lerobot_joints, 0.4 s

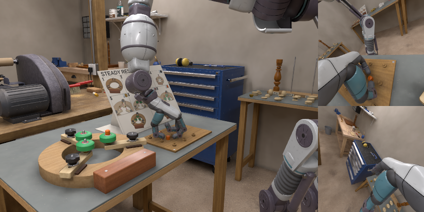R joints 113 22 -60 113 67 -115 78, 599 54 573, 0 0 -100, 100 0 0, 119, tips 21 -14 152, 30 130 154, 6 130 155. L joints -31 118 -60 114 40 43 -33, 34 579 10, 1 1 -100, -1 100 1, 14, tips 25 -34 133, 26 -82 135, 9 -54 93. Torso joints 517. Base. Camera -887 663 373, 97 -5 -24, -5 -100 0
{"right_j1.pos": 112.7, "right_j2.pos": 21.5, "right_j3.pos": -60.2, "right_j4.pos": 112.9, "right_j5.pos": 66.8, "right_j6.pos": -115.1, "right_j7.pos": 78.1, "right_grip.pos": 100, "right_thumb_x.pos": 21.3, "right_thumb_y.pos": -13.6, "right_thumb_z.pos": 151.9, "right_index_x.pos": 30.0, "right_index_y.pos": 129.6, "right_index_z.pos": 153.6, "right_middle_x.pos": 5.7, "right_middle_y.pos": 130.3, "right_middle_z.pos": 154.5, "left_j1.pos": -31.0, "left_j2.pos": 118.4, "left_j3.pos": -60.0, "left_j4.pos": 113.6, "left_j5.pos": 39.8, "left_j6.pos": 43.4, "left_j7.pos": -32.6, "left_grip.pos": 11, "left_thumb_x.pos": 24.6, "left_thumb_y.pos": -34.1, "left_thumb_z.pos": 132.8, "left_index_x.pos": 25.8, "left_index_y.pos": -82.3, "left_index_z.pos": 135.4, "left_middle_x.pos": 8.8, "left_middle_y.pos": -53.9, "left_middle_z.pos": 92.7, "t1.pos": 517.2, "forward.pos": 0.0, "left.pos": 0.0, "turn_left.pos": 0.0}

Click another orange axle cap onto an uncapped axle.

{"right_j1.pos": 112.7, "right_j2.pos": 21.5, "right_j3.pos": -60.2, "right_j4.pos": 112.9, "right_j5.pos": 66.8, "right_j6.pos": -115.1, "right_j7.pos": 78.1, "right_grip.pos": 100, "right_thumb_x.pos": 21.2, "right_thumb_y.pos": -13.5, "right_thumb_z.pos": 151.9, "right_index_x.pos": 30.0, "right_index_y.pos": 129.5, "right_index_z.pos": 153.6, "right_middle_x.pos": 5.7, "right_middle_y.pos": 130.2, "right_middle_z.pos": 154.5, "left_j1.pos": -31.0, "left_j2.pos": 118.4, "left_j3.pos": -60.0, "left_j4.pos": 113.6, "left_j5.pos": 39.9, "left_j6.pos": 43.4, "left_j7.pos": -32.6, "left_grip.pos": 5, "left_thumb_x.pos": 23.6, "left_thumb_y.pos": -39.1, "left_thumb_z.pos": 132.8, "left_index_x.pos": 26.8, "left_index_y.pos": -75.5, "left_index_z.pos": 135.4, "left_middle_x.pos": 8.8, "left_middle_y.pos": -54.0, "left_middle_z.pos": 92.8, "t1.pos": 517.0, "forward.pos": 0.0, "left.pos": 0.0, "turn_left.pos": 0.0}
